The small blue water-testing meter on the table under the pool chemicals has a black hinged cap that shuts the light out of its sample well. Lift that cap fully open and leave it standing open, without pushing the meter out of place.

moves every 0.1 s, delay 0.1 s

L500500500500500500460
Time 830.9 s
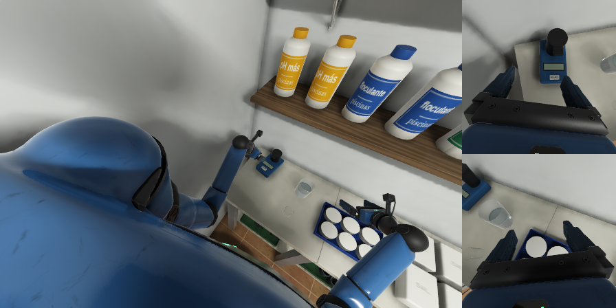C552 R636675313506570571600495496094e570654225 L537675384547579540556509417094e474655294

L501500499501501501460
L502499498503503502460
L503499497505506504500
L505500496508509506460
L507500495510511507460
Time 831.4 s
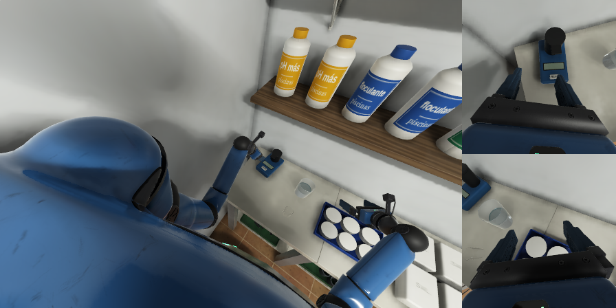C552 R636675313506570571600495496094e570654225 L539675383546578542547519414054e474655293

L508500494511511507460
L507500494511511508461
L507500494511512508500
L507501494511512507500
L508502494511511507500
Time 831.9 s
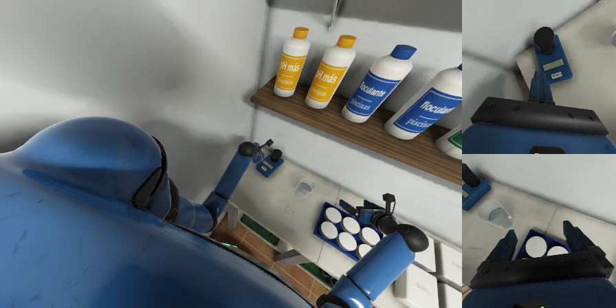C552 R636675313506570571600495496094e570654225 L543675380545575548523543412000e473656289

L508502495511511508500
L507502495511512508500
L507503494511512508500
L507504494511512508500
L506504495511512508500
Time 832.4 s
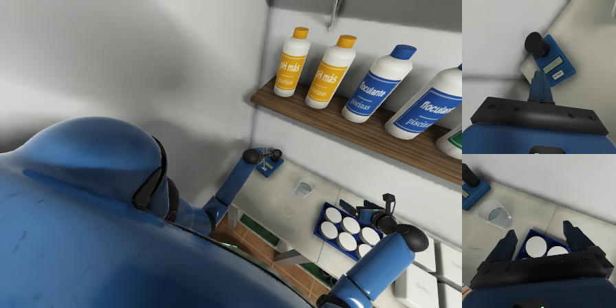C552 R636675313506570571600495496094e570654225 L547677377545571554496562422000e472657285

L506505496510512507500
L505507496510511507500
L504507497511511508500
L504507498511511507500
L503508498510511507500
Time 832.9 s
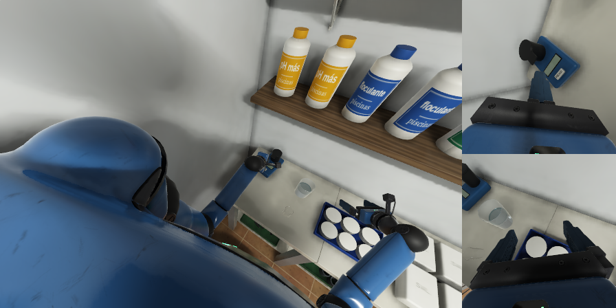C552 R636675313506570571600495496094e570654225 L550681375547566558470574440000e470657282

L501507499508509506500
L500504500505505503500
L500501500503503502500
L500500500
hold
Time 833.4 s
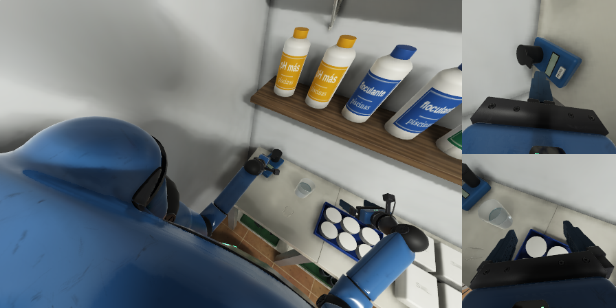C552 R636675313506570571600495496094e570654225 L550683375548564559459577450000e469657281

hold
L501505502
L503510504
L507517509500501499500
L511523513501501499500
L512523515501501499500
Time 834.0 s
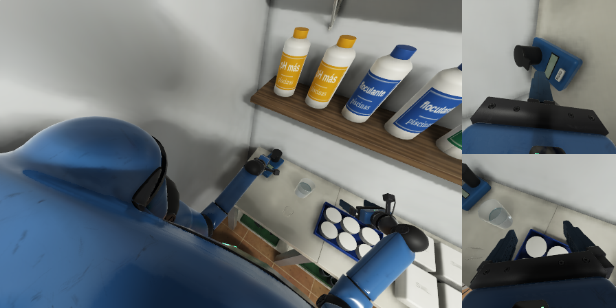C552 R636675313506570571600495496094e570654225 L553689378549564559460577451000e472657284

L513518515501501499500
L512511514
L510503512
L508496510501500499500
L506491507
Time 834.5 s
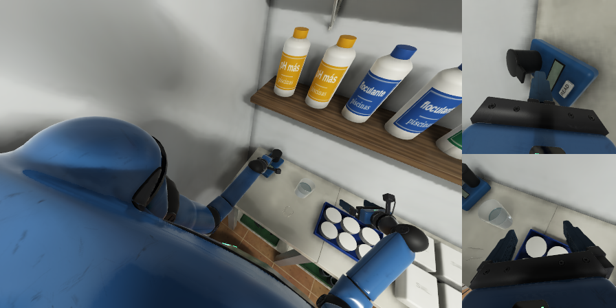C552 R636675313506570571600495496094e570654225 L559696386551562560460578452000e477655290

L503487503
L502484501
L503480502
L505476505
L509474508
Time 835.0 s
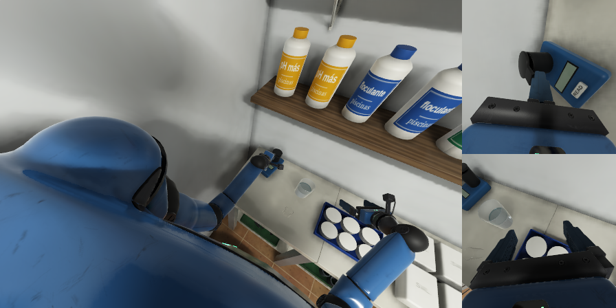C552 R636675313506570571600495496094e570654225 L561687388551562560460579453000e479654293

L513474511
L516476515501500499500
L519480518
L521487518501500499500
L521492518501500499500
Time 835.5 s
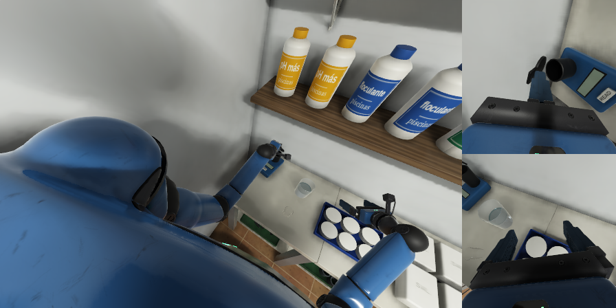C552 R636675313506570571600495496094e570654225 L570674396552560561461580454000e488649302

L518497516501500499500
L514499513
L509501508
L505501504501500499500
hold
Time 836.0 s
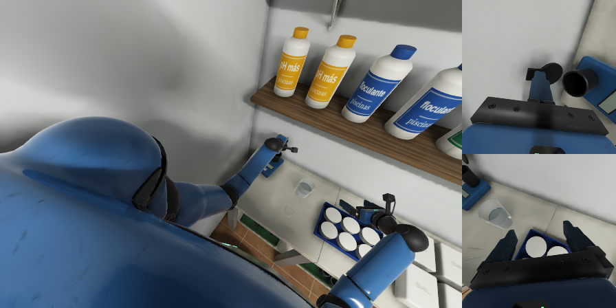C552 R636675313506570571600495496094e570654225 L578674403552559561462581455000e493645307

L500500500
hold
hold
L497498496
L493495491499500501540
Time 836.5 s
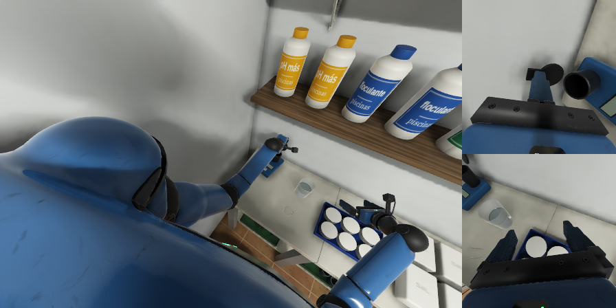C552 R636675313506570571600495496094e570654225 L577674402553558562463581455000e493646307

L486491484499500501540
L480487477499500501540
L475483471499500501540
L472480467498500501540
L472480466498500502540
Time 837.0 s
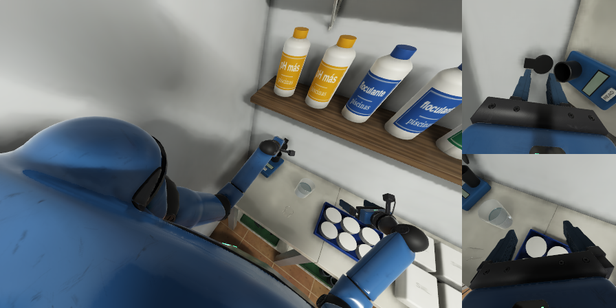C552 R636675313506570571600495496094e570654225 L566666389551561560461579453048e484652297

L474481469499500502540
L479484475499500501532
L484488480
L489492487499500501500
L493495493
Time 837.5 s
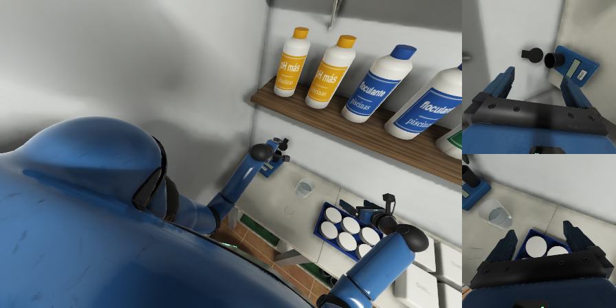C552 R636675313506570571600495496094e570654225 L555658376550563559459578452094e477655289

L497498497
hold
hold
hold
hold
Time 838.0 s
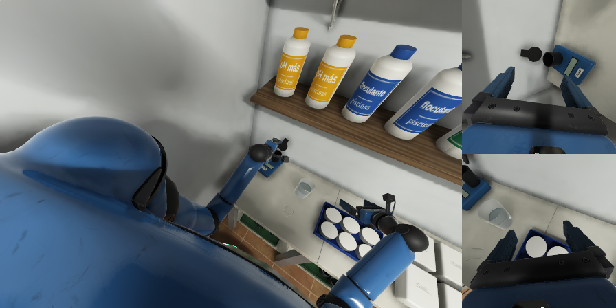C552 R636675313506570571600495496094e570654225 L554658375550563559459577451094e476656288

hold
hold
hold
hold
hold
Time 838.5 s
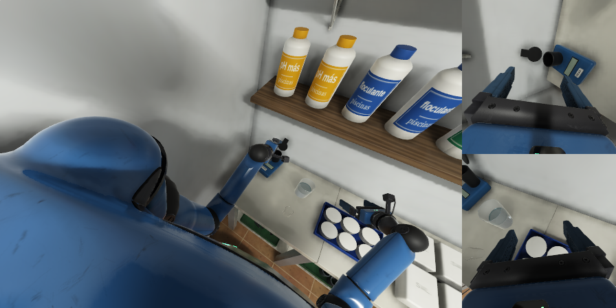C552 R636675313506570571600495496094e570654225 L555658375550563559459577451094e476656288

done
